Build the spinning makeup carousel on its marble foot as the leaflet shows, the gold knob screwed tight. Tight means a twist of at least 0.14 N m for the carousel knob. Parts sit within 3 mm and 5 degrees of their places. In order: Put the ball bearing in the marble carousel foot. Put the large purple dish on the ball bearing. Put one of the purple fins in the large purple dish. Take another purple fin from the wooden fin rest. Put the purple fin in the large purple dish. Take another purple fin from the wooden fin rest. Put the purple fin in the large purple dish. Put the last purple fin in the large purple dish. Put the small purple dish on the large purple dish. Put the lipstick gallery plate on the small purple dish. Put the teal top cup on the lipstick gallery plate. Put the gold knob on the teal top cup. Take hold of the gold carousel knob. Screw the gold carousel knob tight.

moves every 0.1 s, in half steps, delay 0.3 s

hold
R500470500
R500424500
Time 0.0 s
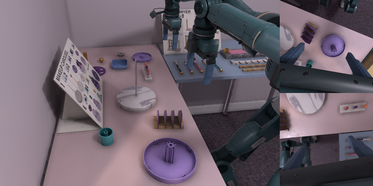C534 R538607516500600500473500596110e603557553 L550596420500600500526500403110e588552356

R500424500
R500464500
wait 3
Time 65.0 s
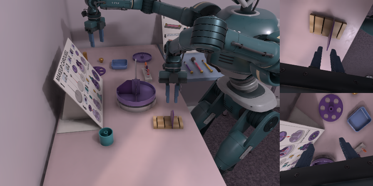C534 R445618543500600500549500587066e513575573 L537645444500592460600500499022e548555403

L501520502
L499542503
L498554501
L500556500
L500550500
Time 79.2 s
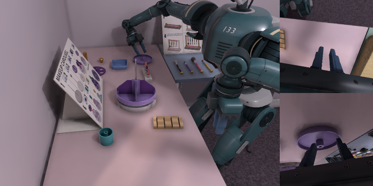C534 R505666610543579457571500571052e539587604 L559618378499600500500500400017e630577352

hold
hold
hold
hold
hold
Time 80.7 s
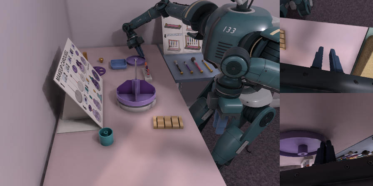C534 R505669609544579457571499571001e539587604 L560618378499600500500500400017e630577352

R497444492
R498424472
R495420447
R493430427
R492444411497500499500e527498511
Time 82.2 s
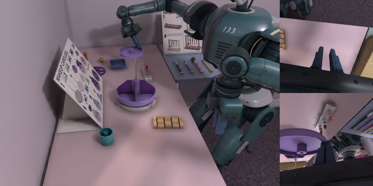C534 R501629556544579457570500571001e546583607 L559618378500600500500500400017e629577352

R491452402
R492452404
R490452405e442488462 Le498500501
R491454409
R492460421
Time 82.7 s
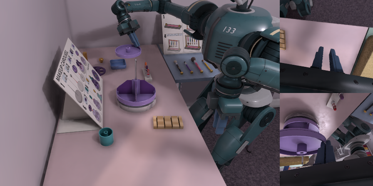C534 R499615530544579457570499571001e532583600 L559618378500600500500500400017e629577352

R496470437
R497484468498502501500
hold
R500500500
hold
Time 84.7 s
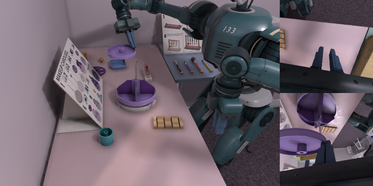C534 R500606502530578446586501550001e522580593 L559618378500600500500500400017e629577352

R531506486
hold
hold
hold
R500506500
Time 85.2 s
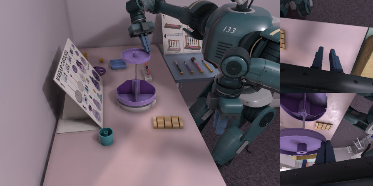C534 R512608496530578445587502550001e523581593 L559618378500600500500500400017e629577352

R500516500
R500518500
R500516500
R500518500
R500516500
R500510500
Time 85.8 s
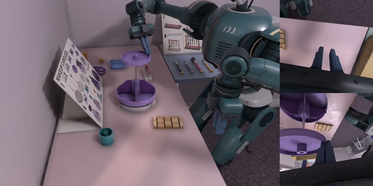C534 R512611496530578445587502550001e523582594 L559618378500600500500500400017e629577352

hold
hold
hold
R500522500
R500546500
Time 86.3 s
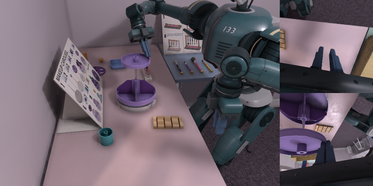C534 R512614496530578445587502550001e524582594 L559618378499600500500500400017e629577352

R501564502e503508505
R501570502e504508502
R500570500e500510500
R501562502
R501544502
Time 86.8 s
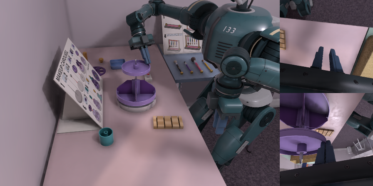C534 R512627495530578445587502550001e524584595 L559618378499600500500500400017e629577352

R501526502
R500512500500498500500
R500504500
hold
hold
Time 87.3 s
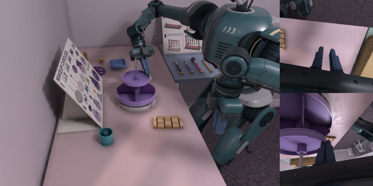C534 R512637496530578445586502550001e524586594 L559618378499600500500500400017e629577352

R500502500502500499540
R500502500502500499540
R500500500500500500540
R500500500500500500540
hold
R500500500
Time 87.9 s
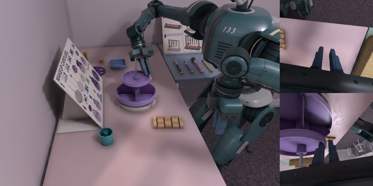C534 R512638496530578446586501550021e524586594 L559618378500600500500500400017e629577352

hold
hold
hold
hold
R496486508
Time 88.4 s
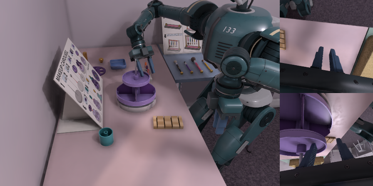C534 R512638496531578446586501550052e524586594 L559618378499600500500500400017e629577352

R487464523
R476446539500502500500
R465442551500506500500
R449462560500518500500
R430502565501532502500
R421530569503540501500
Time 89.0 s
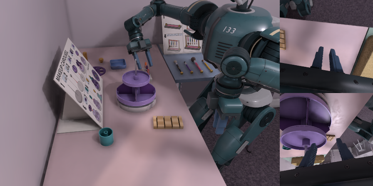C534 R507627504529578445587501548052e529584598 L559618378499600500500500400017e629577352

R418540568503542501500
R418540568503544501500
R417540569503544501500
R417540569503544501500
R418540568503544501500
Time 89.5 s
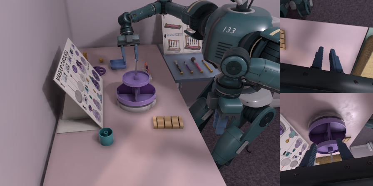C534 R486633522508579439599501514052e538584604 L559618378499600500500500400017e629577352

R418540571504544499500
R419538570504542499500
R418540571503544501500
R418540571503544501500
R418538571502544499500
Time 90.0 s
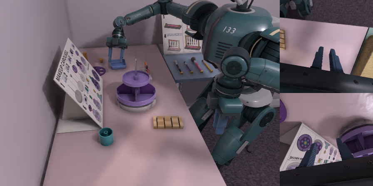C534 R463644542484581443596500473052e538585603 L560618378499600500500500400017e629577352

R419536570502544499500
R426534565503540501500e465508481
R440528554503532501500e469504480
R459516533501522502500
R482508512
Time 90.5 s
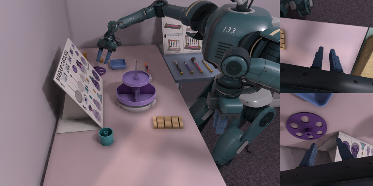C534 R441654561464582455578499437052e531587599 L559618378499600500500500400017e629577352

hold
hold
hold
hold
R489522491
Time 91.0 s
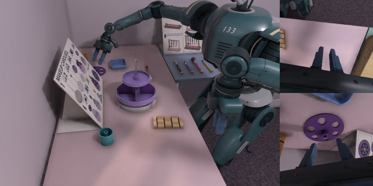C534 R435657566459582459571500430052e528588597 L560618378500600500500500400017e629577352

R478546481
R479552480
R488542489
R495524496
R499508498
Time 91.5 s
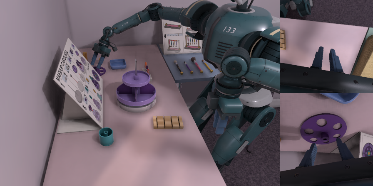C534 R432665563460582459571500430052e523591593 L559618378500600500500500400017e629577352

hold
hold
R500500500502500499460
R500500500502500499460
R500500500500500500460
R500500500500500500461
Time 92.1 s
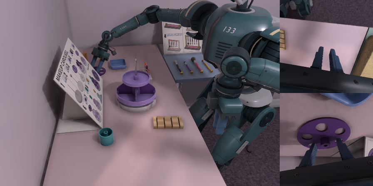C534 R431668562459582459571500430051e522593591 L559618378499600500500500400017e629577352

hold
hold
R500484500
R502454499
R511426498498494501500
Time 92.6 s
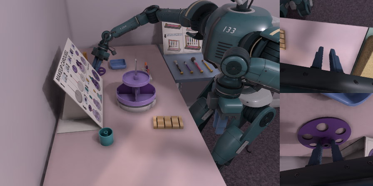C534 R431668562460582460571500430023e522593591 L559618378499600500500500400017e629577352

R528410491498484501500
R547408484499474498500
R565414477499464498500
R574422471499456498500
R578422466499452498500
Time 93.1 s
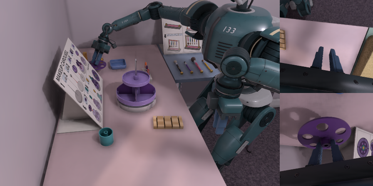C534 R435651561463582456577501436022e529587598 L559618378500600500500500400017e629577352

R578424458499448498500
R576426452499444498500
R573430447499442498500
R570432440499438498500
R566438430498436497500
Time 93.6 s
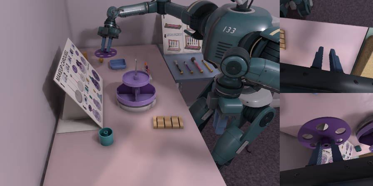C534 R456629552485582445597501474022e536583603 L560618378500600500500500400017e629577352

R561444419498432497500
R554452412499430498500e439484457 Le498500501
R544460409500430500500
R536466405499432498500
R527478401501434497500
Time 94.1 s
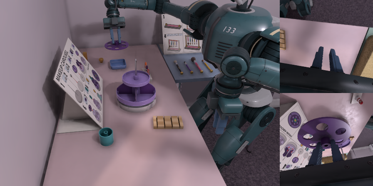C534 R474612533519582446594500533022e527581596 L559618378500600500500500400017e629577352

R517486408500440500500
R510492423500452500500
R504496449499468498500
R501500477
hold
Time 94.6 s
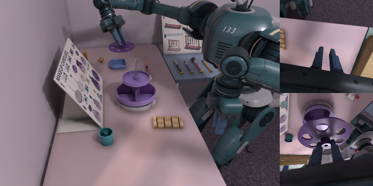C534 R482606508547582467558500581022e508578575 L559618378500600500500500400017e629577352

hold
hold
R516500481
R537502462499500503500e499496498
R556504447e499492498
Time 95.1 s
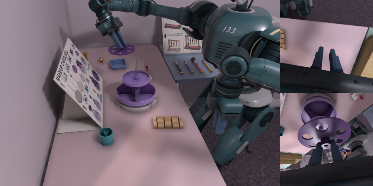C534 R483605504550582471550500587022e506578572 L559618378499600500500500400017e629577352

R563506440498500501500
R555510445
R542510459
R523506477
hold
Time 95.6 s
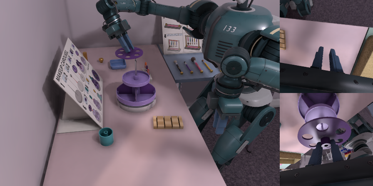C534 R495607492549582471550501587022e505577570 L560618378499600500500500400017e630576352

hold
hold
R501508502
R501516502
R500518500
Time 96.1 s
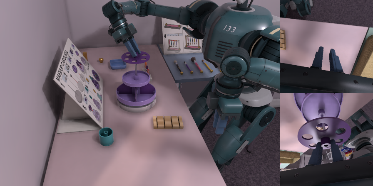C534 R499608487549582471550501587022e504578569 L559618378500600500500500400017e630576352

R499516498
R500516500
R498516501
R498510501
R500504500
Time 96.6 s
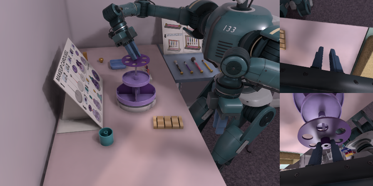C534 R499612487549582471550501587022e504580570 L559618378499600500500500400017e630576352

hold
hold
R500524500
R500552500
R501566502
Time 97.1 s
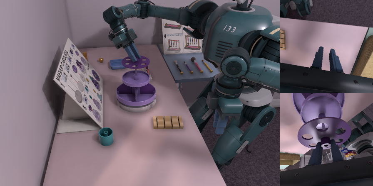C534 R499614487549582471550501587022e504580570 L559618378499600500500500400017e630576352

R501564502e501518502
R500548500e500510500
R500532500
R500514500
hold
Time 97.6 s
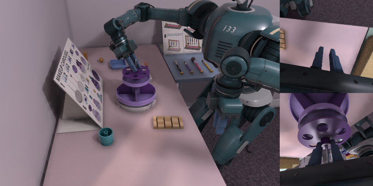C534 R499629487549582471550501587022e505585571 L560618378500600500500500400017e630577352

hold
R500502500502500499531 L475512510500482493500
L450524522501462484500
R498502501500500500500 L428534533504448478500
R498496501 L417540538507438475500e378480509
R486476507 L413540540510436476500e386484518
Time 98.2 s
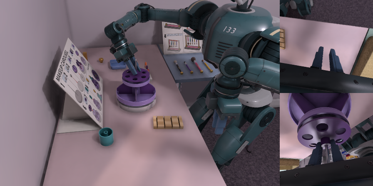C534 R499631487549582471550501587029e505586571 L556620379503600500510500400017e621575351

R472452516 L410540542514434478500
R462438529501502502500 L407540545517432479500
R453440542502504503500 L405540546521434481500
R448470562505510507500 L405540546523434484500
R447504582507518510500 L402540545525434487500
